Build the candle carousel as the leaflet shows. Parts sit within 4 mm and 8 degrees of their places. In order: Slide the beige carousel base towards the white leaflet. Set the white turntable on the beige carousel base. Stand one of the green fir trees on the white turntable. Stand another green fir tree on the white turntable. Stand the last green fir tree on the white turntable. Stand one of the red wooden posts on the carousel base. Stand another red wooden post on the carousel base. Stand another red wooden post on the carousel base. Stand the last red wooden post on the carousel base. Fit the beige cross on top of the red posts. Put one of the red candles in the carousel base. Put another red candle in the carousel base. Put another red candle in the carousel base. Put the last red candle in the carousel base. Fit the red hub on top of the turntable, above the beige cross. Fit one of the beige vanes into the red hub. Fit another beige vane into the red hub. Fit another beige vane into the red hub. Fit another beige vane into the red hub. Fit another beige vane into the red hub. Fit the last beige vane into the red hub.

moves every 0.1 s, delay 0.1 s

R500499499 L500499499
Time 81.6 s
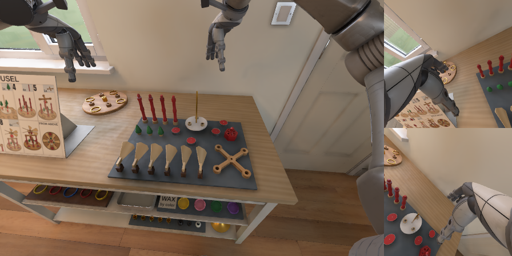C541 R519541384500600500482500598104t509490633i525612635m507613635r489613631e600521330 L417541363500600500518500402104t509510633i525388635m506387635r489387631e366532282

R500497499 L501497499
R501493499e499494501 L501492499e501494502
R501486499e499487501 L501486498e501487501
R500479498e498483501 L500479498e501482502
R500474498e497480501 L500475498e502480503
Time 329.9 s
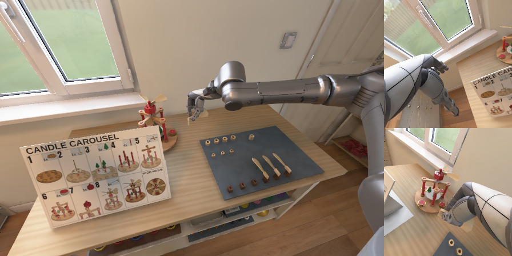C541 R498592377477597489443496582000t517541633i518560635m507549568r489547560e611541329 L366540307500600500543500410104t509510633i525388635m506387635r489387631e362510197

R453485526502520500500t501511496e444501527
R453485526501520500500t501511496e442496523
R454486526501520500500t501511496e437497520
R454487525501520499500t501511497e436495515
R458491523502518499500t501511497
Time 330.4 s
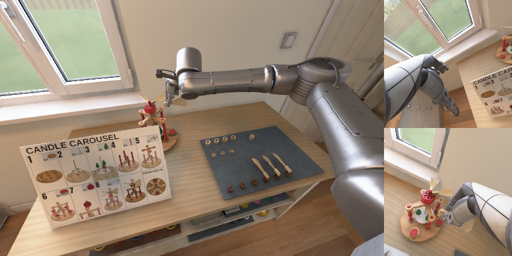C541 R472585391475597498476496597000t517541633i518560635m507549568r489547560e581540342 L366541307500600500543500410104t509510633i525388635m506387635r489387631e363510197

R465497519502515499500t501511496
R477501513501511500500t501511496
R489505507501506500500t501511496
R497505502501503500500t501511496
Rt501511496
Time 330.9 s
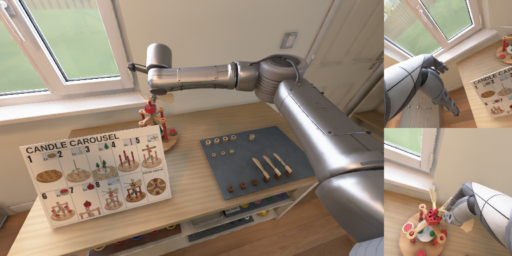C541 R458584399476597503497496600000t517541633i518560635m507549568r489547560e558539344 L367540307501600500543500410104t509510633i525388635m506387635r489387631e363510197

R501500499t501511496
R500500499501500500500t501511496
Rt501511497
Rt501511497
R502499500t501511496
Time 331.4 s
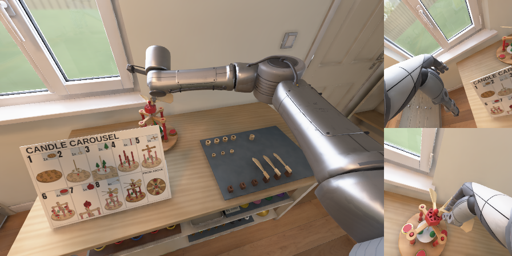C541 R457585399476597505497495600000t517540634i518560635m507549568r489547560e557540345 L367540307501600500543500410104t509510633i525388635m506387635r489387631e363510197

R502500500t501511496
R501501500499501500500t501511496
R501502501499502500500t501511496
R501503501500502499500t501511496
R501505501500502499500t501511496
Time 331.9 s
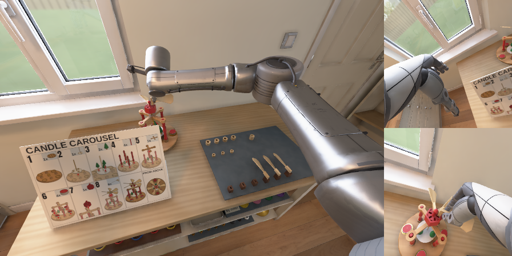C541 R457586400477597504499496600000t517541633i518560635m507549568r489547560e556541345 L367540307501600500543500410104t509510633i525388635m506387635r489387631e363510197

R501507500t501511496
R501508499t501511496
R501509499t501511497
R501509498t501511497
R501508498t501511496
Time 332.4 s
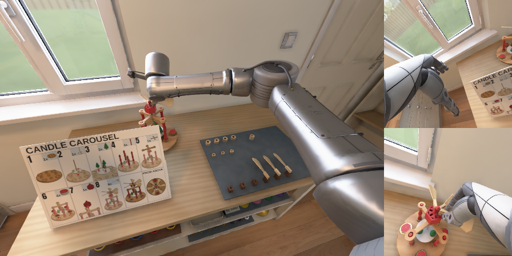C541 R457590400478597504501496600000t517541634i518560635m507549568r489547560e555543345 L367540307501600500543500410104t509510633i525388635m506387635r489387631e363510197

R501505499t501511496
R501502500501497500500t501511496e501501500
R502499500503490501500t501511496e510499500
R502498502504482502500t500511496
R502498503504477503500t500511496
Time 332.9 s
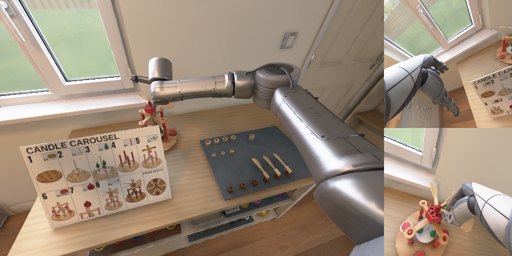C541 R457593400476597504490493599000t517541633i518560635m507549568r489547560e557545345 L367540307501600500543500410104t509510633i525388635m506387635r489387631e363510197

R501499505503475503500t500511496
R500499507502472502500t500511496
R498498507501471501500t500511497
R497498507500471500500t500511497
R496498507500472501500t500511496
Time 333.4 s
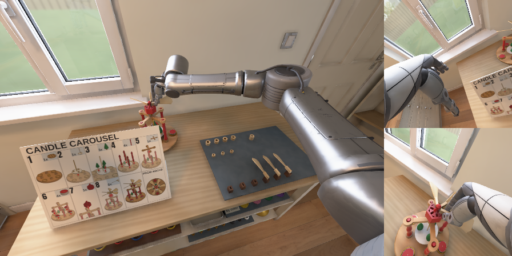C541 R456593403474596495444490582000t517541634i518560635m507549568r489547560e564546345 L366540307501600500543500410104t509510633i525388635m506387635r489387631e363510197

R496497506500473501500t501511496
R497498505500476500500t500511496
R497499503501480500500t500511496
R498500500501486501500t500511496
R500500499500493501500t500511496
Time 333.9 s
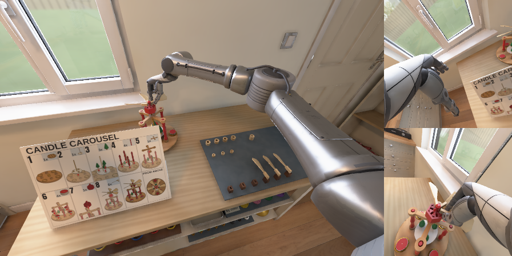C541 R453593406478596484414489550000t517541633i518560635m507549568r489547560e554547345 L367540307501600500543500410104t509510633i525388635m506387635r489387631e363510197

Rt500511496
Rt500511496
Rt500511497
Rt500511497
Rt500511496
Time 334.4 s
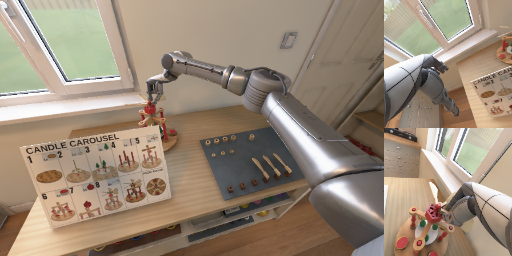C541 R453593406478596483412489547000t517541634i518560635m507549568r489547560e552549345 L367540307501600500543500410104t509510633i525388635m506387635r489387631e363510197

R502498498t500511496
R503498498t500511496
Rt500511496
Rt500511496
R501499499t500511496
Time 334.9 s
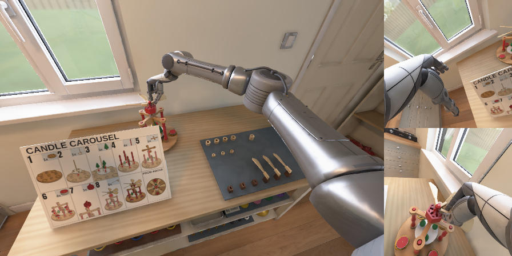C541 R454593406478596483412489547000t517541633i518560635m507549568r489547560e553549345 L367540307501600500543500410104t509510633i525388635m506387635r489387631e363510197

Rt500508497i501492497
Rt500503499i500497499
Rt500499500i500501500
hold
Rt500499500i500501500
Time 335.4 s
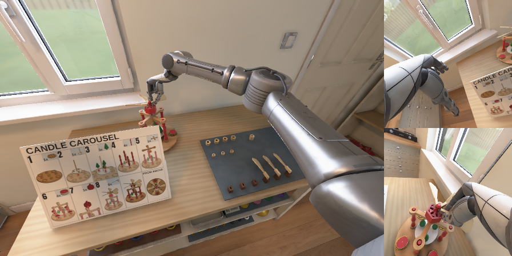C541 R454593406478596483412489547000t517539633i517561635m507549568r489547560e553549345 L367540307501600500543500410104t509510633i525388635m506387635r489387631e363510197

Rt500499500
hold
R501495499
R501490498
R502482498
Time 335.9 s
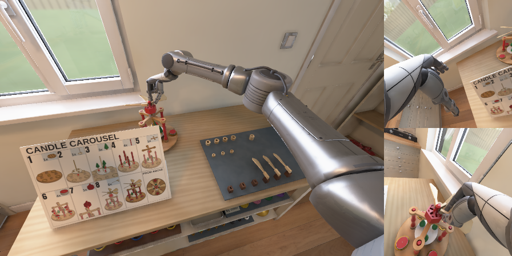C541 R454592406478596483412489547001t517538634i517562635m507549567r489547560e552548345 L367540307501600500543500410104t509510633i525388635m506387635r489387631e363510197

R504476498i500501500m500500501e497484500
R510477494500498499500t500499500i500502500m500500502r500498505e506486498
R517483489500496499500m500498507e515492499
R529493484500495500500t499498501i499502501m500499505r500499506
R539504479499493500500m500499507r500499506
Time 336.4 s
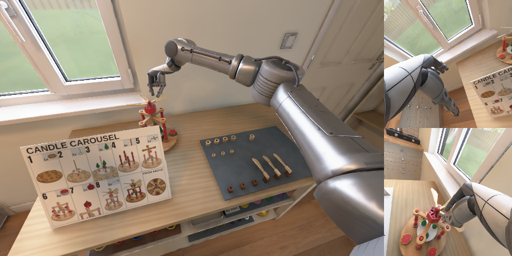C541 R459582403480596483411489544002t516537634i517564635m507547572r489545565e557542345 L367540307501600500543500410104t509510633i525388635m506387635r489387631e363509197

R544510477499492500500m500500506
R545514475499492500500m500500505r500499503
R545515474499492499500r500499502e544509490
R546515474499491499500m499500501e540509490
R546515474499491499500e539510488 Le498502504
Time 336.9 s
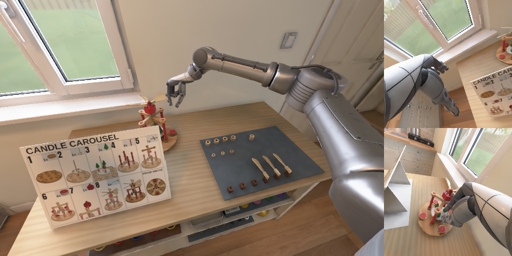C541 R482589391483597480405490531004t516536635i517565636m507547579r489544571e582546342 L366541307501600500543500410104t509510633i525388635m506387635r489387631e363510196

R546516474498492499500m500500501e537511486
R546515475498492499500e535509484
R546515475499491500500e535507484
R546516474499491499500
R545515474499492499500
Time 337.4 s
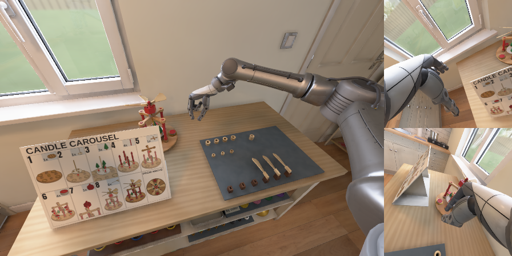C541 R505597379487597477402491517004t516536635i517565636m507547580r489543571e604550333 L366541307501600500543500410104t509510633i525388635m506387635r489387631e363510197

R545515474499492499500
R546515474499492499500
R545516475499492499500
R544516474499492499500e526501477
R544516474499492499500e525498477
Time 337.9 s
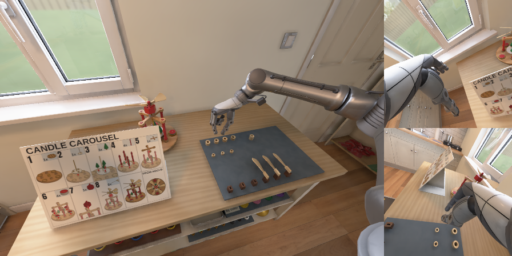C541 R531606364492597476400493502004t516536635i517565636m507547580r489543571e622553321 L366540307501600500543500410104t509510633i525388635m506387635r489387631e362510197

R545516474499492499500e524498477
R545517474499493499500e522498476
R545517474499493499500e520498475
R544517474499492500500e517496477
R544518474499492499500
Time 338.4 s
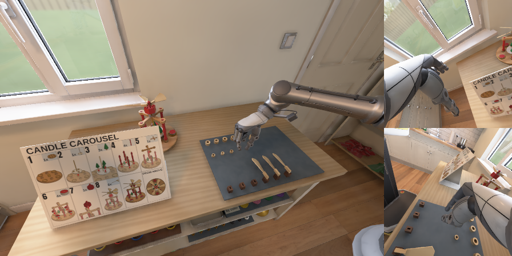C541 R556615351497597475401494488004t516536635i517565636m507547580r489543571e635551306 L366541307501600500543500410104t509510633i525388635m506387635r489387631e362510197

R543520476499493499500
R540523479500493499500
R534525483500494499500
R526524487499495499500
R516518493
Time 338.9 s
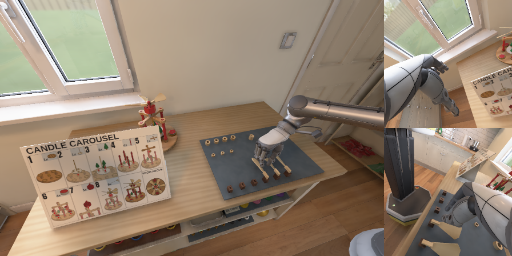C541 R577627340501597474403494476004t516536635i517565636m507547580r489543571e643549295 L366540307501600500543500410104t509510633i525388635m506387635r489387631e362510197

R507511497500499499500
R502505498
hold
hold
hold
hold
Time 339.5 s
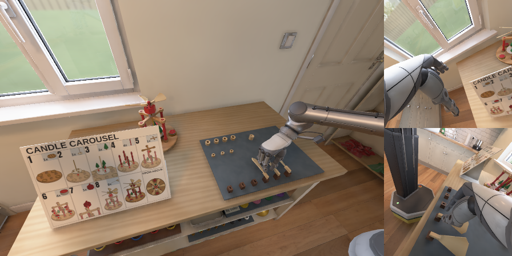C541 R580632339502596474403495475004t516536635i517565636m507547580r489543571e643551294 L366540307501600500543500410104t509510633i525388635m506387635r489387631e362510197

R499499499
hold
R499499499
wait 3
R500502499t500498500i500502500
R500505499
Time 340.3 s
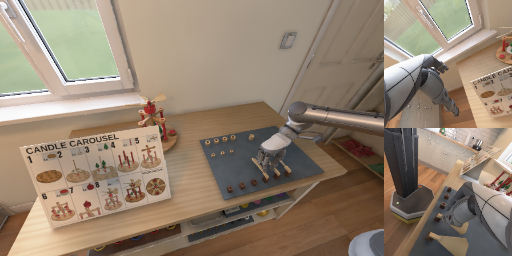C541 R579632339502596474403495474004t516536635i517565636m507547580r489543571e643551294 L366540307501600500543500410104t509510633i525388635m506387635r489387631e362510197

R500509499
R499513499
R499513499500499501500
R500511498
R500507498
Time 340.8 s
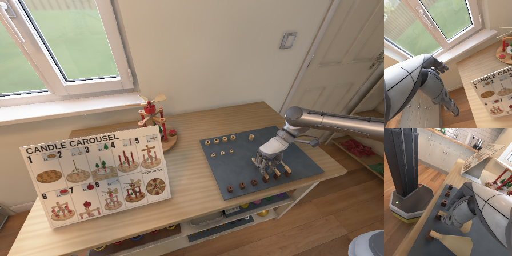C541 R579637339502596473404494474007t516534635i517566636m507547580r489543571e643555295 L366540307501600500543500410104t509510633i525388635m506387635r489387631e362510197

R500503499
hold
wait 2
Rt501505500i501495500
Rt501506500i501493500
Rt501506500i501493500
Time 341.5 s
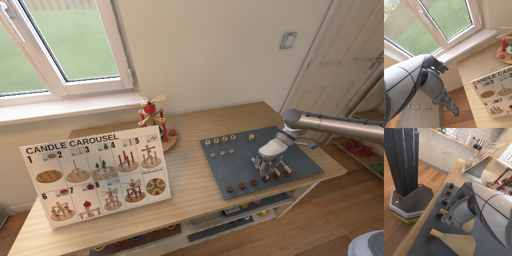C541 R579640339501596473404494474005t516535635i517565636m507547580r489543571e642556296 L366540307500600500543500410104t509510633i525388635m506387635r489387631e362510197

Rt501505500i501493499
Rt500502499i500495498
Rt501507498i501491497m500500498r500500499
Rt501512495i502487495m500500496r500500497
Rt501514495i502486495
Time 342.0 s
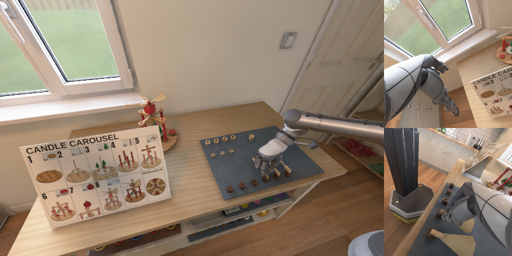C541 R579639339501596473404494474000t517539635i517560636m507547580r489543571e643556296 L366540307501600500543500410104t509510633i525388635m506387635r489387631e362510197

R500497499t501513496m500500497r500500497
R500493499t501512496m500500497r500500497
R500486499t501512496m500500497r500500497
R500478499t501513496m500500497r500500497
R498472501500502500500t501513496m500500497r500501497e501484498 Le499501501
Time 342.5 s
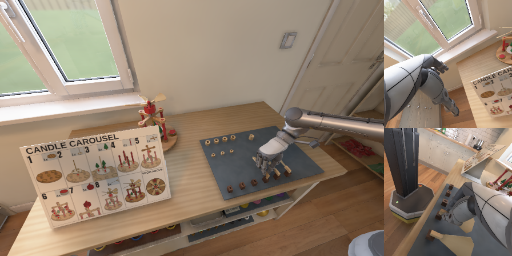C541 R579636339501596474404494474000t517540634i517559636m507547574r489543566e643554295 L366540307500600500543500410104t509510633i525388635m506387635r489387631e362510197

R493468504500504500500t501513496m500500497r500501497e500483499
R483467509500507500500t501513496m500500497r500501497
R473468514500511500500t501513496m500500497r500501498
R464471518500514500500t501513496m500501497
R459475519500517500500t501513496r500502499
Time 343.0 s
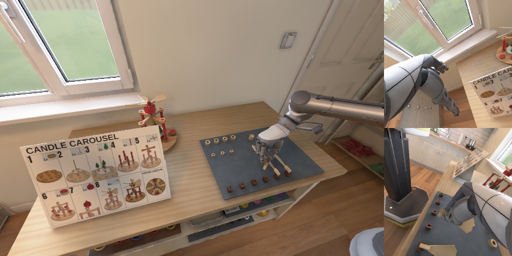C541 R572620343499596474401495484000t517540634i517559636m507548570r489545561e643547295 L366540307500600500543500410104t509510633i525388635m506387635r489387631e362510197

R455478519501519501500t501513496
R454479519501519501500t501513496
R453480519501519501500t501513496e487497520
R453480519501520501500t500513496
R453480520501520501500t500513496
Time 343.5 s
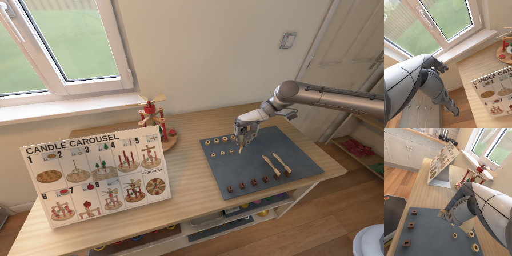C541 R547608353491596475402495518000t517540634i517559636m507549568r489547560e637546303 L366540307500600500543500410104t509510633i525388635m506387635r489387631e362510197

R453482520501520501500t500513496
R453483521501520501500t500513495
R453484523502520501500t500513495
R453484525502521500500t500513496
R454485525501521500500t500513496
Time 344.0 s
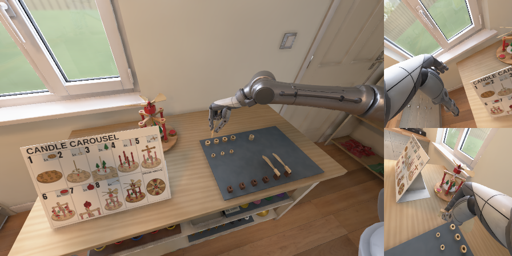C541 R521599365482596481415495552000t517540634i517559636m507549568r489547560e627546317 L366541307500600500543500410104t509510633i525388635m506387635r489387631e362510197

R454486525501521501500t500513496
R454486525502521501500t500513496e460505530
R454486525502522500500t500513496e455505530
R454485526502522500500t500513496e449505529
R454486526501521500500t500513495
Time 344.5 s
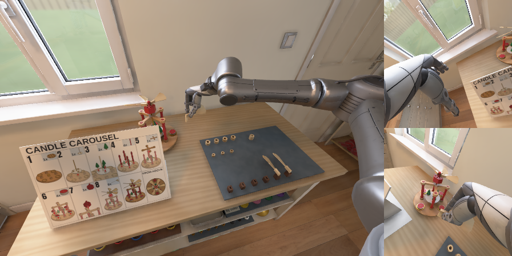C541 R495590379476597489442495581000t517540634i517559636m507549568r489547560e606547333 L366540307500600500543500410104t509510633i525388635m506387635r489387631e362510197

R454486525501521500500t500513495
R454486525502522499500t500513496
R455488525502522499500t500513496
R459492522501519500500t500513496
R467499517501516500500t500513496e449499506
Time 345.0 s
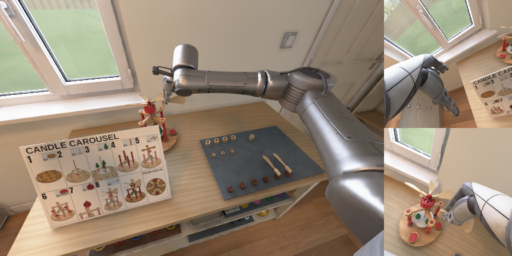C541 R469583394475597499478495597000t517540634i517559636m507549568r489547560e574547344 L366540307500600500543500410104t509510633i525388635m506387635r489387631e363510197

R478505512502512499500t500513496e462500503 Le498501503
R489507506502507500500t500513496
R497507502501503500500t500513495
Rt500513495
Rt500513496
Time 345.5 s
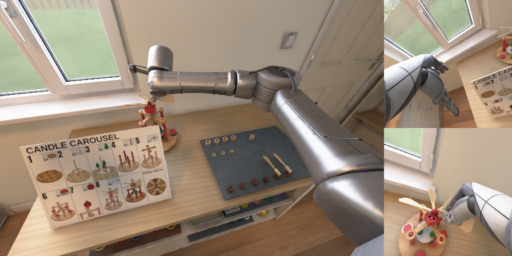C541 R458585399475597504496494600000t517540634i517559636m507549568r489547560e558547345 L367540307501600500543500410104t509510633i525388635m506387635r489387631e363510197

Rt500513496
Rt500513496
Rt500513496
Rt500513496
R503499499t500513496
Rt499513495
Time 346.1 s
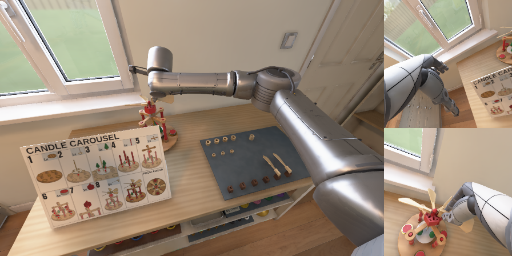C541 R458585400476597505496494600000t517540634i517559636m507549568r489547560e558547345 L367540307501600500543500410104t509510633i525388635m506387635r489387631e363510197

Rt499513495
Rt499513496
Rt499513496
Rt499513496
R501499500499500500500t499513495
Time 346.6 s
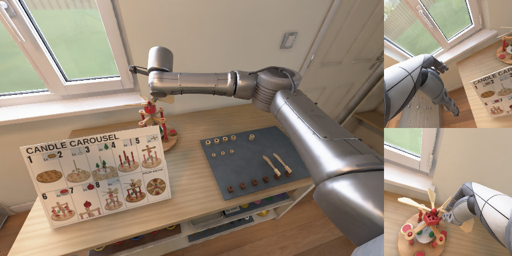C541 R458585400476597505496494600000t517540634i517559636m507549568r489547560e558547345 L367540307501600500543500410104t509510633i525388635m506387635r489387631e363510197

R500500500498501499500t499513495
R499501501498501499500t499513496
R498502502497501498500t499513496
R498504501497501498500t499513496
R498505501497501499500t499513496
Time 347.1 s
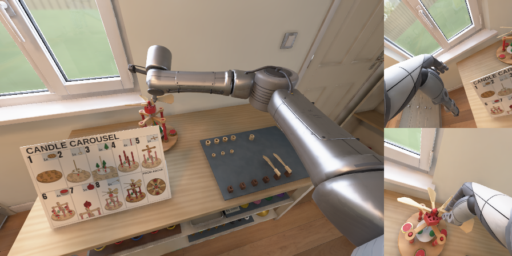C541 R458586400478597501497498600000t517540634i517559636m507549568r489547560e555547345 L367540307501600500543500410104t509510633i525388635m506387635r489387631e363510197

R500507500t499513496
R501509499t499513495
R502510498t499513495
R501509498t499513496
R501507498t499513496
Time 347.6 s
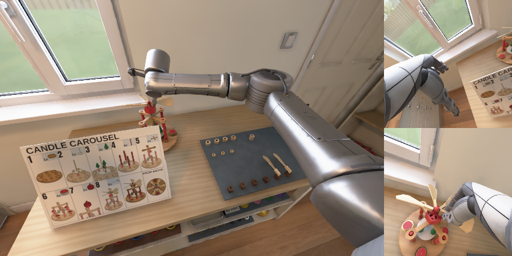C541 R457590401479598499498501600000t517540634i517559636m507549568r489547560e554549345 L367540307501600500543500410104t509510633i525388635m506387635r489387631e363510197

R501504499500499500500t499513496
R502500500502493501500t499513496
R502498501503486502500t499513496
R502498503503480503500t499513495e515504500
R502499504503477504500t499513495
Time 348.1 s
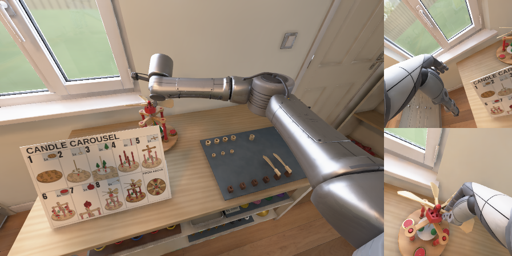C541 R457593401478597499487498599000t517540634i517559636m507549568r489547560e557551345 L367540307501600500543500410104t509510633i525388635m506387635r489387631e363510197

R500499505502474503500t499513496
R499499507501472502500t499513496
R497498507500471501500t499513496
R496498506500472501500t499513496
R495497505500473501500t499513496
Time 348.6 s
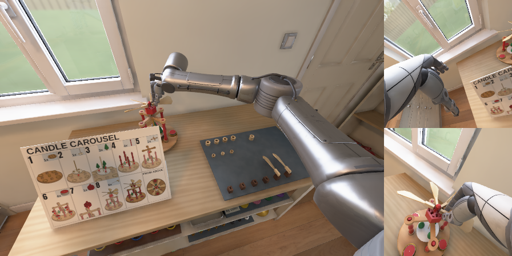C541 R456594404477597489441495581000t517540634i517559636m507549568r489547560e561552345 L366541307501600500543500410104t509510633i525388635m506387635r489387631e363510197

R496498505501475500500t499513496
R497499503501478500500t499513495
R498500501500483500500t499513495
R499500500500490500500t499513496
Rt498513496
